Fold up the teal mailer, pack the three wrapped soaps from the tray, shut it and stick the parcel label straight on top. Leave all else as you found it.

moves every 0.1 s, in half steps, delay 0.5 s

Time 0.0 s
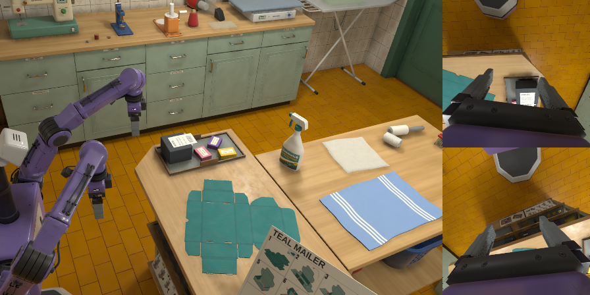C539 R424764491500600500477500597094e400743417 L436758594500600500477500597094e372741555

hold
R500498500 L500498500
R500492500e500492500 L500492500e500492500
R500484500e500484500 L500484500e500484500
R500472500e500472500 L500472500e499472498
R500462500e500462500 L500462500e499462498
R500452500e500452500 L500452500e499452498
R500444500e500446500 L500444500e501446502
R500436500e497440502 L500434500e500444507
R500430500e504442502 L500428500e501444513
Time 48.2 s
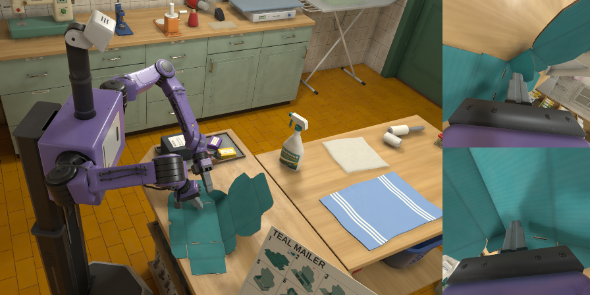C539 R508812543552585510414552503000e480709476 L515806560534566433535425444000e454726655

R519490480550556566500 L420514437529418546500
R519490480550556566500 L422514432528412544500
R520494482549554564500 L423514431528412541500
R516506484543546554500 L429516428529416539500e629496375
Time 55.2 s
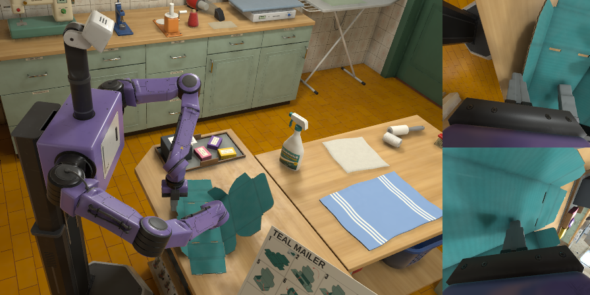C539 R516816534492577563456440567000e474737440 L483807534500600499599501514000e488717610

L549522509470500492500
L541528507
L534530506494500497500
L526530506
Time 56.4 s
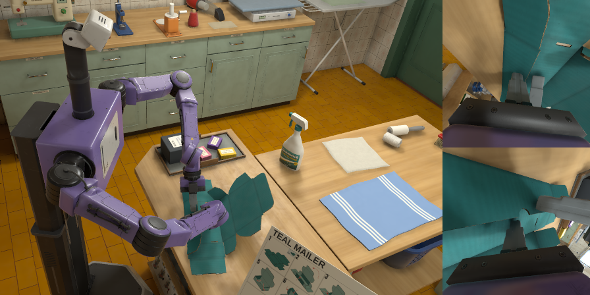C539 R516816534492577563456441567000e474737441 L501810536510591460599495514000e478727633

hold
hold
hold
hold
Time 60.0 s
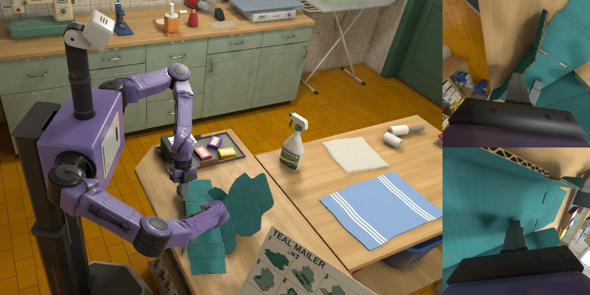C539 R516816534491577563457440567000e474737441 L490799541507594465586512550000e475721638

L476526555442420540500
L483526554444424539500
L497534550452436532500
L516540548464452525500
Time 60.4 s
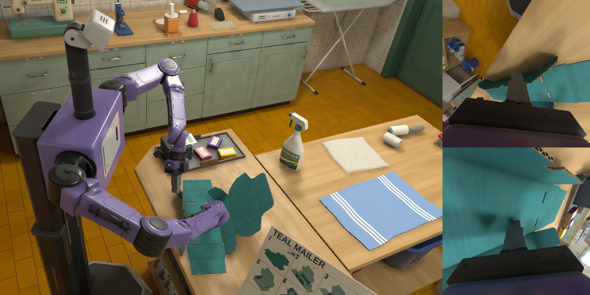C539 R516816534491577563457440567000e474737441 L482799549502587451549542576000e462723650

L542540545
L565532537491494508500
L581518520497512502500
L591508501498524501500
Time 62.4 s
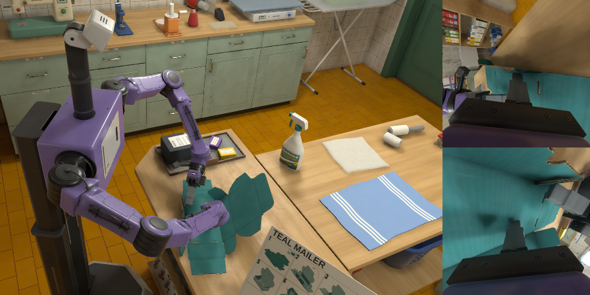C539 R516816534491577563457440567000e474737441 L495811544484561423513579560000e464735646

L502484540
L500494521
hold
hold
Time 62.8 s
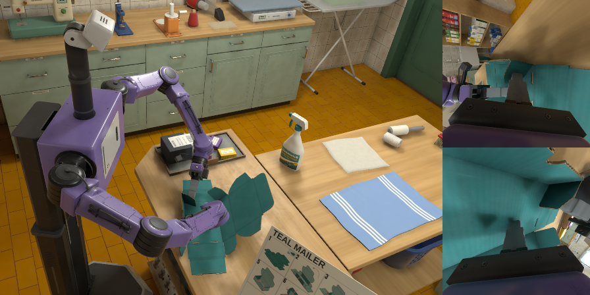C539 R516816534491577563457440567000e474737441 L498807553484561423513579560000e461732650

L503500501
hold
L503500501502502499540
R497508499 L506494506508506491540
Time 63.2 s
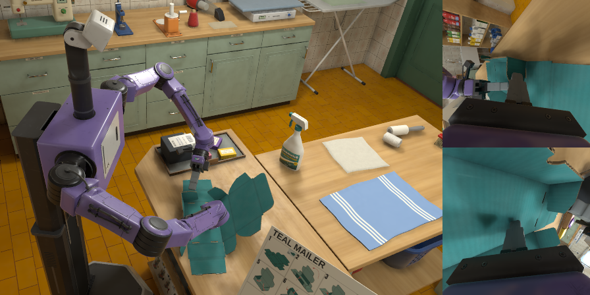C539 R516816534491577563457440567000e474737441 L498805559484561423513579560000e456730654

R497500499 L509486511516512479540
R497486499 L515472522531520461540
R496472498 L519460528544530447540e489462509
R498464485497498495500e494476478 L525452532554538437515
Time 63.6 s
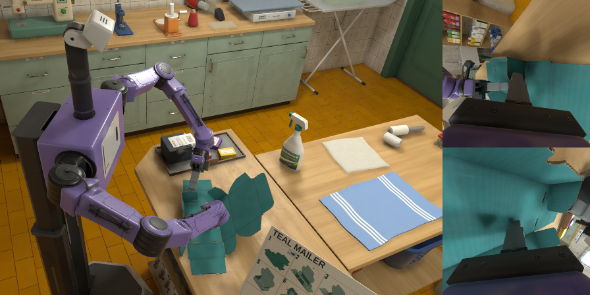C539 R516816534491577563457440567000e474737441 L498805559484561423513579560000e455730654

R500460468497500490500 L528450528556546433500
R501470442496500481500 L531460514556556440500
R504478419496502477500 L534472499554568453500
R507486404493502472500 L537488481554580466500
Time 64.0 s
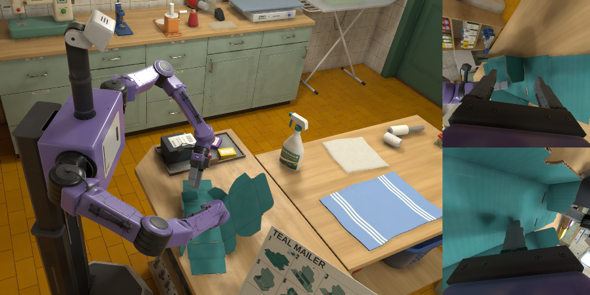C539 R516816534491577563457440567000e474737440 L499802562487570430526571566091e455728654

R507490397492502470500e451470422 L539498468554586478500e608464408
R510492393487502466500 L538504462553588483500e608472394
R516494392484502463500 L535506461550584487500e595478392
R525494391477502456500 L530514469540568489500
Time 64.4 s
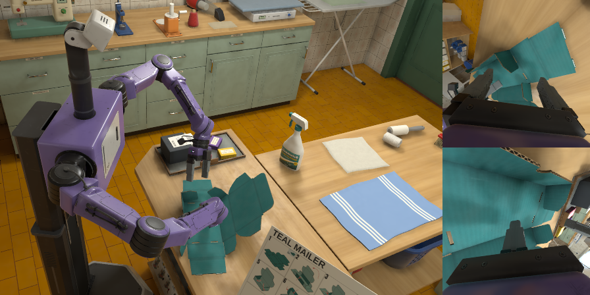C539 R515810529496579561453444568000e473732436 L503795565499589455562536570094e455721655

R532496392470504452500 L524526477530550492500
R535496392467504450500e457464458 L514534488518528494500
R536494398467506450500e456482460 L506536494
R532494415471504457500e458500464 L502528499
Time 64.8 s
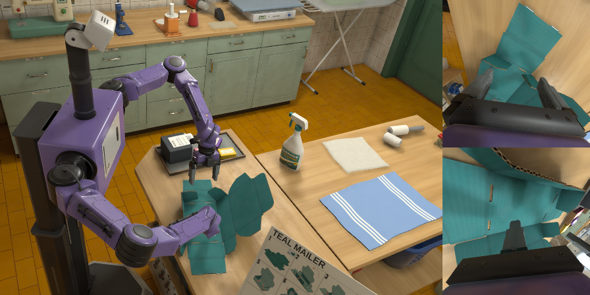C539 R517808513510581557446456572000e466727424 L509795561497598483591509540094e470716643

R525494435478504466500 L499522498
R518494460485502478500 L500512500
hold
R507500492 L498510501
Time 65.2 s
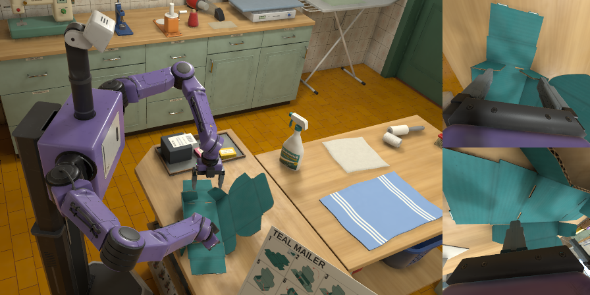C539 R521808496532584544439482577000e459721416 L513798557499600499599501515094e480714630

hold
hold
hold
R505502501 L494510501499500505460
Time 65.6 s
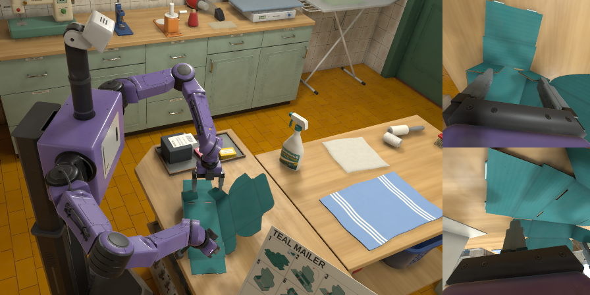C539 R525807486547581534439502579000e453721411 L513801557501600500599499514094e481716628

R511502503502500499500 L491512501499502505460
R522502506502500496500 L488516500499502505460
R530502508503500494500 L486520499499500503483
R538502510503500494500 L485522497499500503500
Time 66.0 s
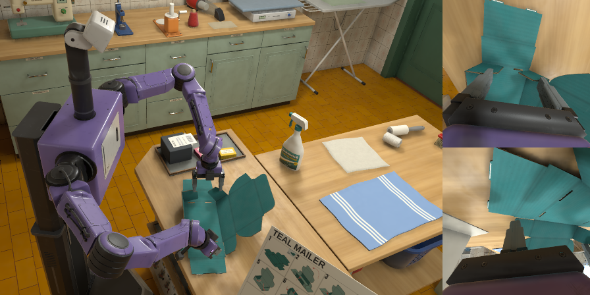C539 R525807485548581533439504579000e452721411 L513801557502600500599498514094e480716628

R540502509503500494500 L483522498
R543502510503500494500 L483524498
R545502511502500492500 L483526498
R545502511502500492500 L486526499
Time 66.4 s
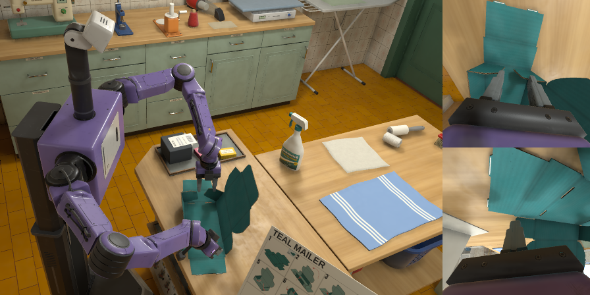C539 R527807486549581534439504579000e453721411 L512801557501600500599499513041e480716629

R545502511502500492500 L488526500
R544504509503500494500 L494524501
R544502512505498493500 L494524501
R542504513505498493500
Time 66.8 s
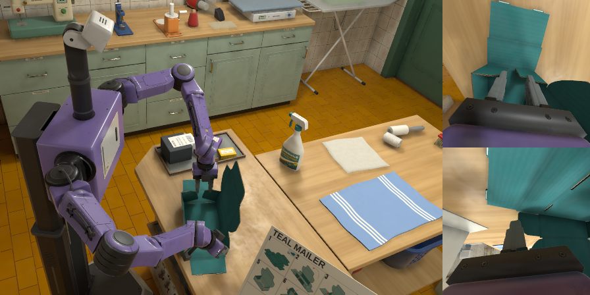C539 R533807487552578535439505579000e456722414 L509803556502600500599498513040e480716629

R536506519508500493500
R517510522512502497500
R494512522514506501500
R459512510514510508500
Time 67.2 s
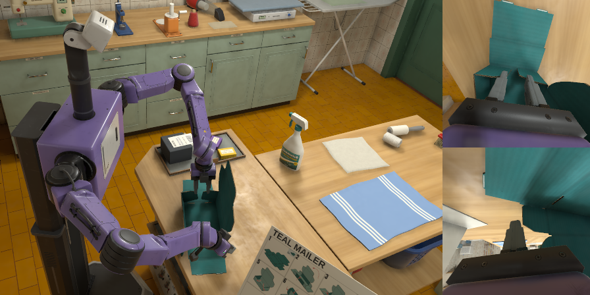C539 R539807489555575536440506579000e459723416 L508803556502600500599498513038e480716629

R434508497511518515500
R415508493509530525500
R406510505510542533500
R411512526510550541500
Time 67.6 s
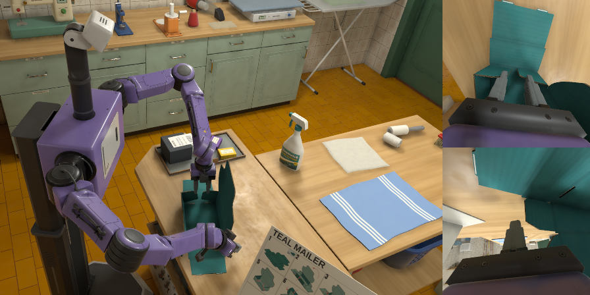C539 R544808492557572539440504580000e461726419 L508803556502600500599498513038e480716629

R421512548508554542500
R440512569499548538500
R460512583491536533500
R484508588488522523500e573506583
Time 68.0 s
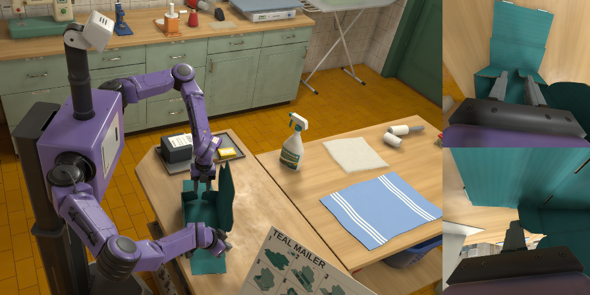C539 R534809492556574538449495586000e457729415 L508803556501600500599499513037e480716629

R504506583488512516500e566506582
R519504570492506509500e552508574
R528502557 Le502516499
R527500540
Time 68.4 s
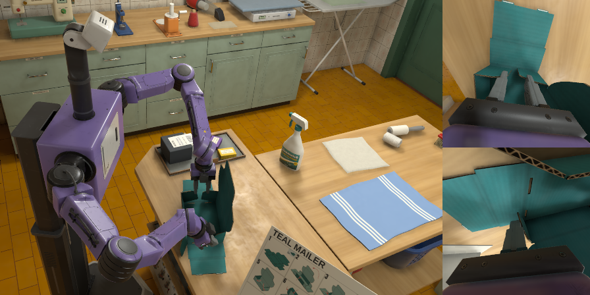C539 R522810499548584527475484596000e457731416 L508803556501600500599499513037e480716629

R522500526
R513498511
R501494497499498503500
R485480478498498508500
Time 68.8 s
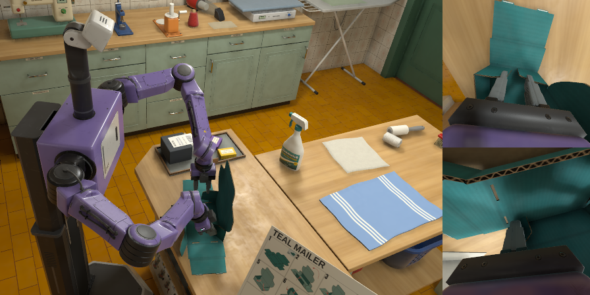C539 R522811511542589518484488598000e468732428 L508803556501600500599499513038e481716628

R468466461497498515500
R450454441497498523500
R434450429496498530500e457460433
R421454423498498536500
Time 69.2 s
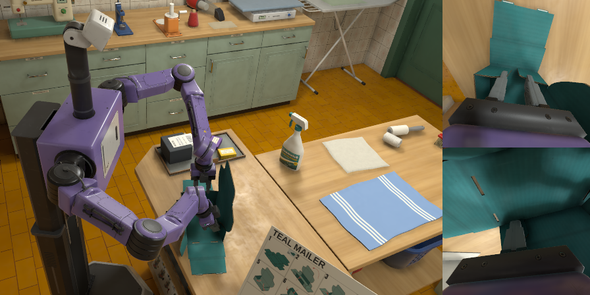C539 R524811515542589517484488598000e471732433 L508803556501600500599499513038e480717629

R411462422497498539500
R400476431498498540500
R392490440497498539500e450484448
R391506452496498537500e457494458
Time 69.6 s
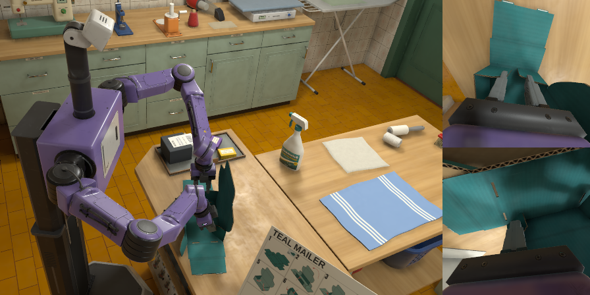C539 R519806509534592517484488598000e469728429 L508803556501600500599499513038e480717629

R400522463496498533500e467504471
R429542476495498524500e483516487
R464556486497498515500
R509556488
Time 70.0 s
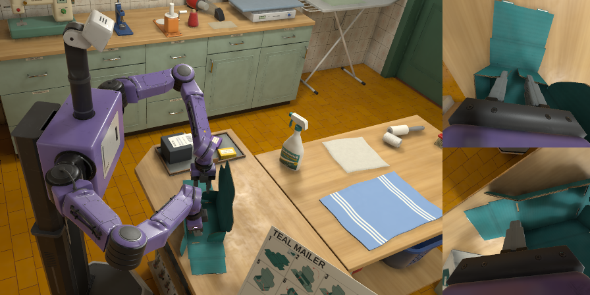C539 R505800497516597516486486598000e461722418 L508803556501600500599499513038e480717629

R546546487498500501500
R576544491500500496500
R599546500498502489500
R605546525501502486500e542526541
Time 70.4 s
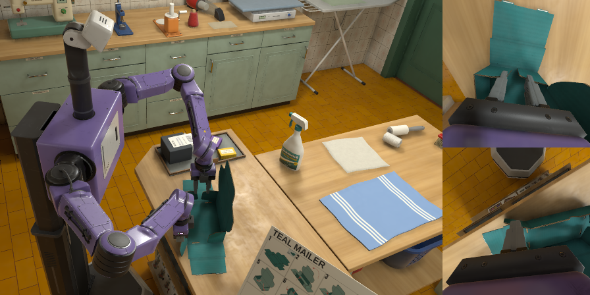C539 R490803492501599514487486598000e455722413 L508803556501600500599499513038e480717629

R595546549502504483500
R512508497501500502510 L515508498501500502500
R511508498499500503505
hold
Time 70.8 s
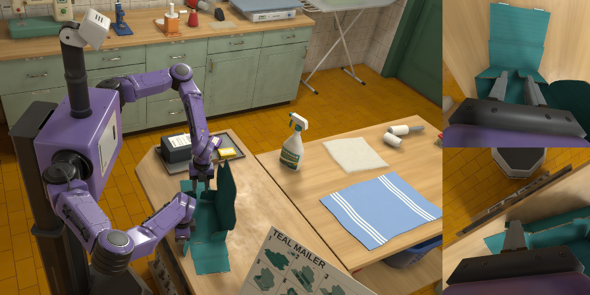C539 R494805491502599515486485598000e456723413 L506803557502600500599498513038e480717629

L510510501
hold
hold
R503502501 L504512502
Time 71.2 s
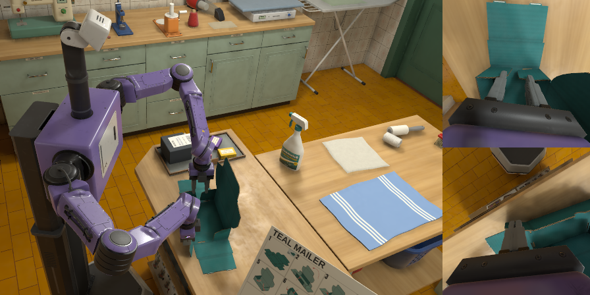C539 R497804491504599516485485598008e457723414 L506803556501600500599499513040e480717629

R498494501499498503500 L504516502500498500500
R486490504499492505500 L504522502499498498500
R470488508497486506500 L504524502501500497500
R460494511498482508500 L505526504501500497500
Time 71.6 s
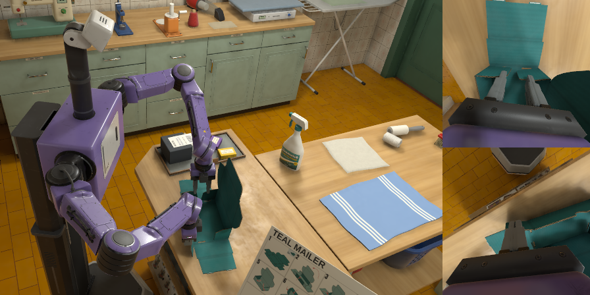C539 R498804491503599516485485598001e457723414 L508803556502600501599498513041e481717629

R459500512496482509500e503500501 L503526505
R473504509 L503526505
hold
hold
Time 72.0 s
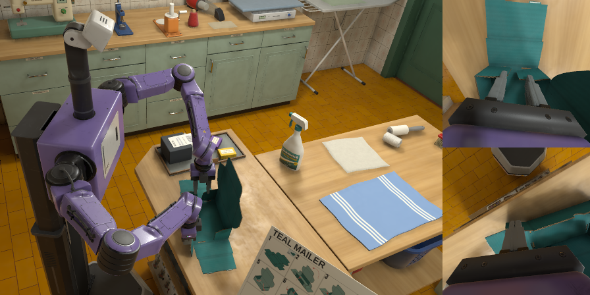C539 R497803491501599515484485598000e457722414 L508803556503600500599497513039e481716629

hold
hold
hold
hold
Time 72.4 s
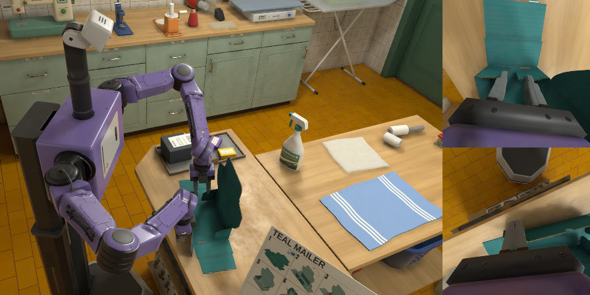C539 R491803493496599513476486596000e457722415 L508804556505600501599495513038e481716628

R507504500
R510506501
hold
R508504502
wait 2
R505512501 L503528505500498504484
R505522501 L503530505
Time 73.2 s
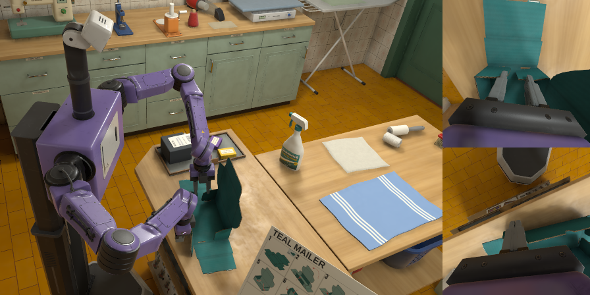C539 R490803493496599513475486596000e457722415 L508804556505600501599495513038e481717629

R507538500 L504524502
R512544497 L502524503
R532540491
R552526486501500497500e508516509 L503524505
R576514484e511512512 L503524505499500503500
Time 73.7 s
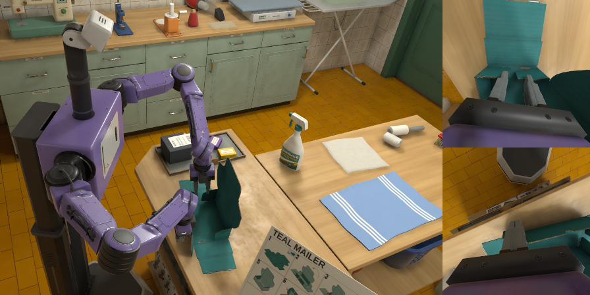C539 R491803493496599513475486596000e458722415 L508805556505600501599495513022e481717628

R590504488503500494500e512512514
R595500505503500489500e524506525
R592500528504500484500e527510531
R579500554504502479500
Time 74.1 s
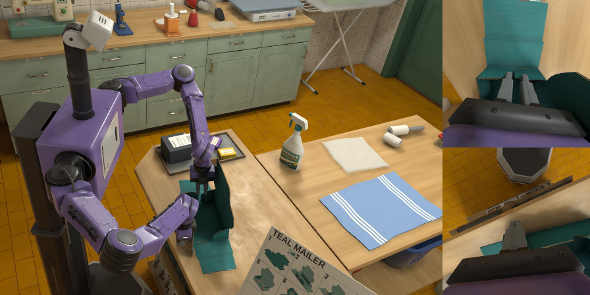C539 R492809493496599513476486596000e459724416 L508805556505600501599495513019e481717628

R561502574506502478500
R537502585506502478500
R512502585505500481500e530506540
R490502575e522504531
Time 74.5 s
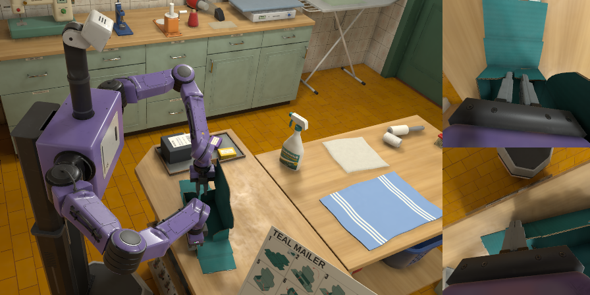C539 R504810490498599514475486596000e461726418 L508805556505600501599495513019e481717628

R474502563e516506523
R468504548
R467504535
R474504522
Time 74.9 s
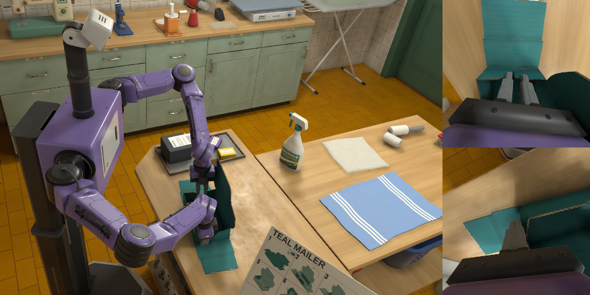C539 R514810500509598517474486596000e466727425 L508805556505600501599495513019e481717628

hold
R494504506
hold
hold
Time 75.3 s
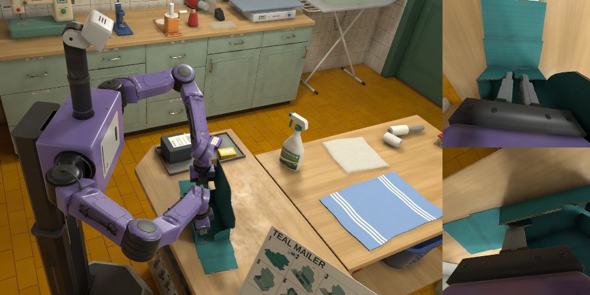C539 R511810510515597518473486595000e470727429 L508805556505600501599495513019e481717628

hold
R510494497498500504500
R521482488496500505500
R539462471492500509500
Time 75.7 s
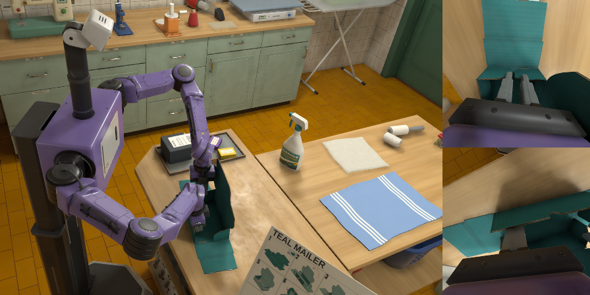C539 R507810512515597518473486595000e470727430 L508805556505600501599495513019e481717628

R554450453487500514500e502468499
R560450428484498516500e498468492
R561462410482498517500e493478488
R562484391483500514500e489488481
R563506376485500511500e484500477
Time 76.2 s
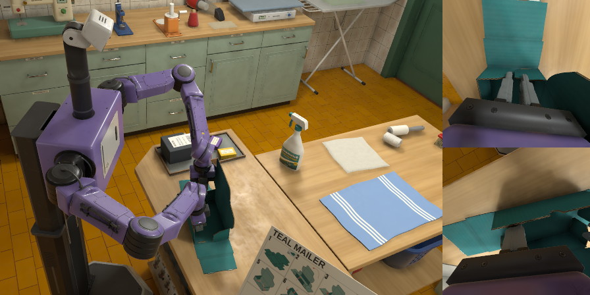C539 R508808512514598517473487596000e470727430 L508805556505600501599495513019e481717628

R565528368486500508500e484510477
R564542366488500507500e483520478
R557554379e486528483
R548560399493500504500e490532490
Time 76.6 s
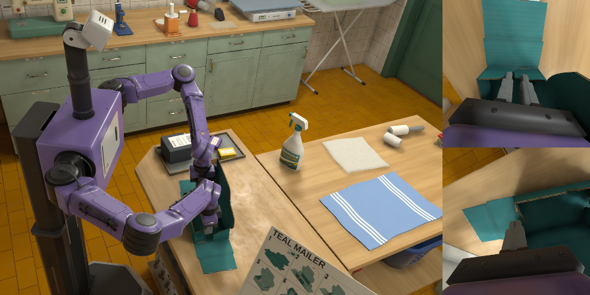C539 R516801501506599509474493596000e470722429 L508805556505600501599495513019e481717628

R534560427
R522552455
R513534479
R507520492
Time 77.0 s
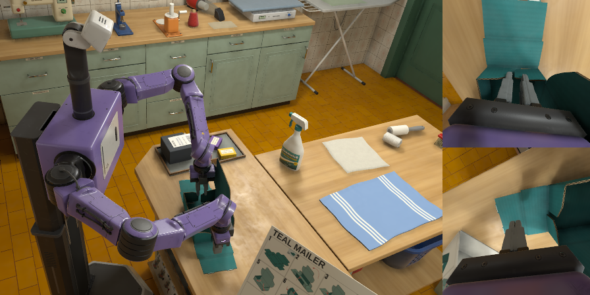C539 R525804481501600502474498596000e467723426 L508805556505600501599495513019e481717628

hold
hold
hold
hold
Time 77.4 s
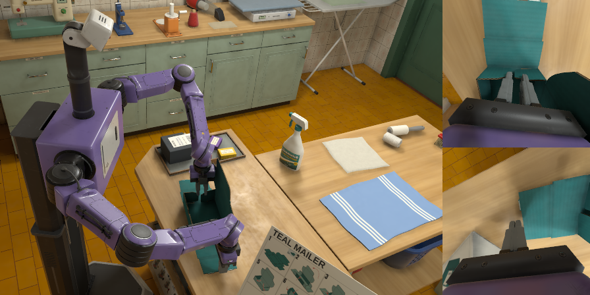C539 R530813469500600500474500596000e466727425 L508805556505600501599495513019e481717628

R505510504
R504518507
R502526508 L503524505
R501530509 L505524504
R501526509 L506524506
R502520508
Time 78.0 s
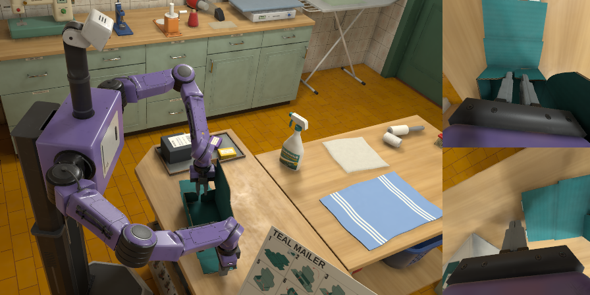C539 R530814468500600500474500597000e466728425 L508805556505600501599495513019e481717628

R502512511
R502506515
R501504518
R501502518501502502500
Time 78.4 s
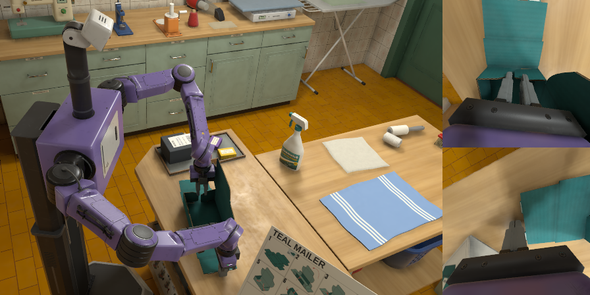C539 R530817469500600500474500597000e467729426 L508805556505600501599495513019e481717628

R504488514504502502500
R502472515509500504500
R500452521512500505500e492486486
R500440528e492484486
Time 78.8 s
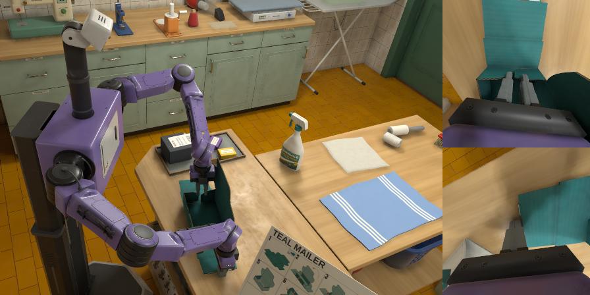C539 R530818470500600500474500597000e467730427 L508805556505600501599495513019e481717628

R498436536505500501500e499476494
R495436544497500499500e503470501
R493442552489500497500e513466515
R492450558484500496500e521464525
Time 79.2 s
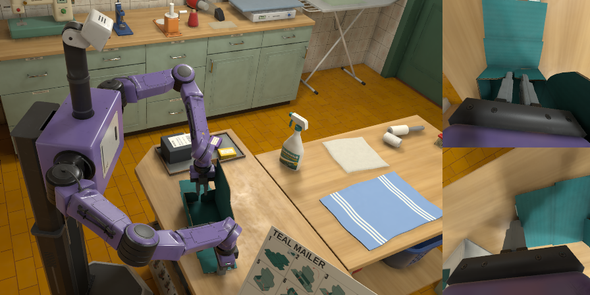C539 R529817471500600501475499597000e467729427 L508805556505600501599495513019e481717628

R495464551484500496500
R498480536487500494500
R512504500499500491500
R525526467512500484500
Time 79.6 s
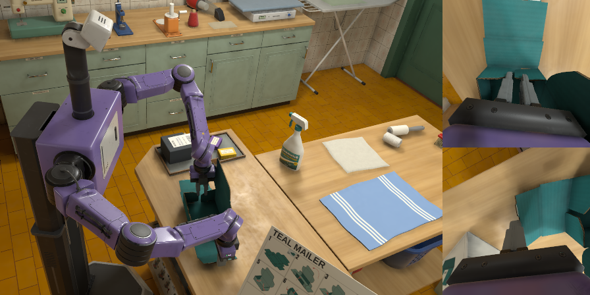C539 R528807475499600503474496597000e467725425 L508805556505600501599495513019e481717628

R542548441519500473500
R549564433522500462500
R547574445522500455500e441550437
R538574466521500453500e444552447
